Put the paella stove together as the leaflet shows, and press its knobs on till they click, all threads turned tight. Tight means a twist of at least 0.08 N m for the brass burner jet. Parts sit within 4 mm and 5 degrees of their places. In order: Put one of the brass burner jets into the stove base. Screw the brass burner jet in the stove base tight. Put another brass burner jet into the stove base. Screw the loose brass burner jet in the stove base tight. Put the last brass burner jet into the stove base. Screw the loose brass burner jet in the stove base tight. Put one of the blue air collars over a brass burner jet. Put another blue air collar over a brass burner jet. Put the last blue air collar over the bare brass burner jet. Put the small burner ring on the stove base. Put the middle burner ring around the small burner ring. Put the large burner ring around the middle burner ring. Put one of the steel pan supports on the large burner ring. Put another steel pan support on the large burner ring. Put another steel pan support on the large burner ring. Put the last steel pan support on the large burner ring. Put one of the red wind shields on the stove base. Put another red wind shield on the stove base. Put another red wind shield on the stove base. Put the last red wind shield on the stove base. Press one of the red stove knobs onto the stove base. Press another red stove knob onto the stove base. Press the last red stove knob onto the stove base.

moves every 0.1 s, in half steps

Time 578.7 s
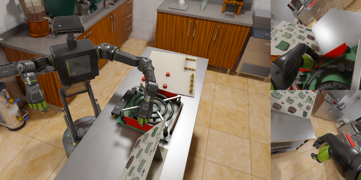C541 R388695436500600499547499412024t515528625i523566625m506566625r490540566l478539559e305674474 L519740452502600492535507593000t515460624i523448625m506447625r490457556l478458551e522702552

L500508503
L500508503
L500510503
L500514503
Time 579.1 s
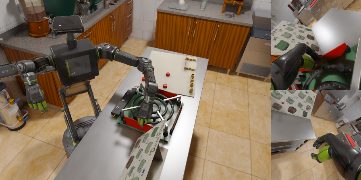C541 R387695437500600499547499412024t515528625i523566625m506566625r490540566l478539559e305674474 L518741452502600491535508593000t515460624i523448625m506447625r490457556l478458551e522702552

L501498501500500500500
hold
hold
L500498503
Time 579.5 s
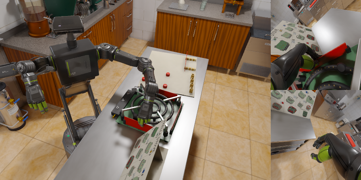C541 R388695436500600499547499412024t515528625i523566625m506566625r490540566l478539559e305674474 L519741452502600491535508593000t515460624i523448625m506447625r490457556l478458551e522703552

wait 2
Lt501486495i498508497m499507497
L500496503t500495499i500503499m500502499
Lt500501500i500499500m500499500
Lt500503500i500497500m500497500
Lt500505500i500495500m500495500
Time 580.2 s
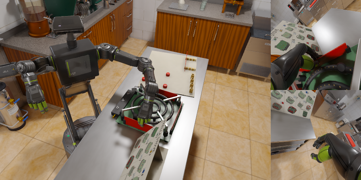C541 R388695436500600499547499412024t515528625i523566625m506566625r490540566l478539559e305674474 L519740452502600491535508593003t515463624i523446626m506444625r490457556l478458551e522702552

Lt500509500i500490500m500492500r500500503l500502503
Lt500506500i500492500r500501504l500501503
L499496501r500502507l501502506
L499482501m500499500r500501504l500501503
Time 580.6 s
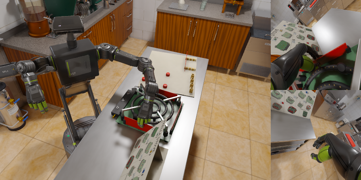C541 R388695436500600499547499412024t515528625i523566625m506566625r490540566l478539559e305674474 L519740452502600491535508593017t515469624i523437626m506437626r490459562l478460556e522702552

L499466501r500500504
L500448503r500500502l500500502
L500440503r500500502
L499444501r500500502
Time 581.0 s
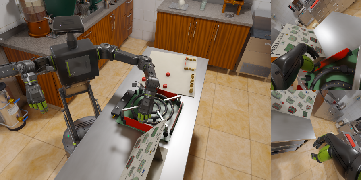C541 R388695436500600499547499412024t515528625i523566625m506566625r490540566l478539559e305674474 L519729452502600491535508593018t515470624i523437626m506437626r490459564l478460558e522698551

L499458501l501500501
L500476503r500501501
Ll500500501
Ll500501501
hold
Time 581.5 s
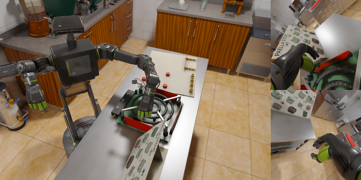C541 R388695436500600499547499412024t515528625i523566625m506566625r490540566l478539559e305674474 L519725452502600491535508593018t515470624i523437626m506437626r490460566l479461559e522696550

hold
hold
hold
L500500503
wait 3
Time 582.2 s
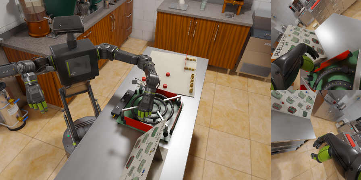C541 R388695436500600499547499412024t515528625i523566625m506566625r490540566l478539559e305674474 L519726452502600491535508593018t515470624i523437626m506437626r490460566l479461559e522696551

B498502502
B490509508
L500496506500500500500 B478518517
B467527526
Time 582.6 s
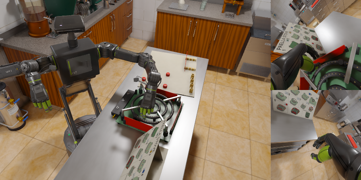C541 R393696442501600500550499413024t515528625i523566625m506566625r490540566l478539559e308674478 L524726462503600492532507595018t515470624i523437626m506437626r490460566l479461559e524696559

B459533532
B455537535
B456536535
B460533532
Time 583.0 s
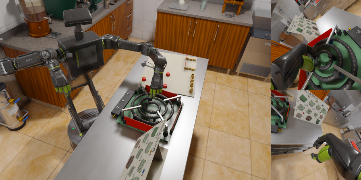C541 R411694470500600498559498419024t515528625i523566625m506566625r490540566l478539559e322674492 L539725503503600491521508597018t515470624i523437626m506437626r490460566l479461559e528696596

B468526526
B479517517
B491508508
hold
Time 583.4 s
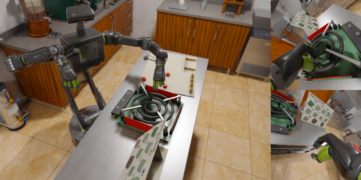C541 R417694480500600498562499422024t515528625i523566625m506566625r490540566l478539559e329674501 L543725519504600491517508598018t515470624i523437626m506437626r490460566l479461559e528696615

hold
hold
hold
hold
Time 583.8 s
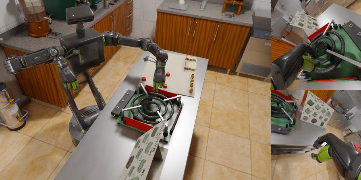C541 R417695478500600499562499422024t515528625i523566625m506566625r490540566l478539559e329674501 L543726517504600492517507598018t515470624i523437626m506437626r490460566l479461559e528696614

hold
hold
hold
L513498524500496500500i500501500m500501500
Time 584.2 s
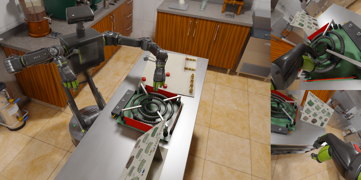C541 R417695478500600499562499422024t515528625i523566625m506566625r490540566l478539559e329674501 L543726518504600492517507598018t515470624i523437626m506437626r490460566l479461559e528696615

L529498550500490500500t500494499i500503499m500503499
L545496577500482500500t500499500i500501500m500501500
L554498594501476501500t500493498i500504499m500504499r500500499l500500499
R499496504 L562498603501472501500t500501500i501500500m500499500r500499500l501500500
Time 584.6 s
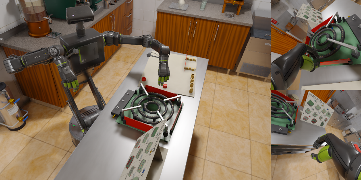C541 R417695479500600499562499422024t515528625i523566625m506566625r490540566l478539559e329674501 L554725535505600493502507600010t515465623i523440625m506440625r490460565l478461559e531697628

L562498603501468501500m500499500e502498588
L562498603501466501500t500503501r500500501l500500501e496494588
L560498602501466501500i500499500e492494581
L560498602500464503500
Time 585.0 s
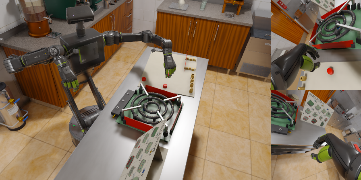C541 R417695479500600499562499422024t515528625i523566625m506566625r490540566l478539559e329674501 L567725557506600495477506597014t515468624i524439625m506438625r490460566l479461560e530696647

L563496602500462503500
L563498602501460501500
L562498603501460501500
L562498603500460500500
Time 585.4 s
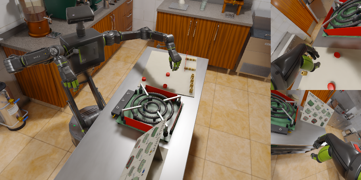C541 R417695479500600499562499422024t515528625i523566625m506566625r490540566l478539559e329674501 L581725579505600496449506586014t515468624i524438625m506438625r490460566l478461560e527696661

L562496603500458500500
L562496603501458501500
L560498602501460501500
L562498603501462501500
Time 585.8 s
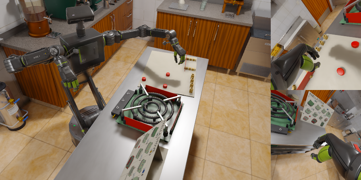C541 R417695479500600499562499422024t515528625i523566625m506566625r490540566l478539559e329674501 L595725602505600498426505567014t515468624i524438625m506438625r490460566l478461560e523696670

L563498602500462500500
L562500601500464500500
L562502603500466500500
L562506603500466500500
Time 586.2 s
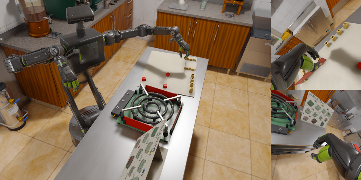C541 R417695479500600499562499422024t515528625i523566625m506566625r490540566l478539559e329674501 L609726624504600499411504545014t515468624i524438625m506438625r490460566l478461560e522696673

L560512602500468500500
L556520595500474500500
Re500500500 L548530582500478500500e510496481
L534534557501486499500
